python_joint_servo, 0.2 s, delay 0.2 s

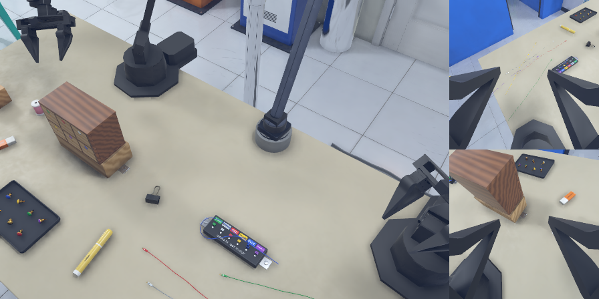R joints -50 -21 131 47 81 81, 309 -537 188, 49 54 -69, 64 -76 -13, 66. L joints -1 -65 131 21 66 146, 233 405 310, 73 -32 -60, -49 -86 -14, 64. Camera 628 401 880, -45 -42 -78, -67 74 -1
right.servo_j([-0.868, -0.365, 2.284, 0.820, 1.422, 1.413])
right.gripper.move(0.066)
left.servo_j([-0.013, -1.142, 2.279, 0.370, 1.153, 2.544])
left.gripper.move(0.064)

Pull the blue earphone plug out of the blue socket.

left.servo_j([0.291, -1.069, 2.381, 0.276, 0.968, 2.625])
left.gripper.move(0.046)
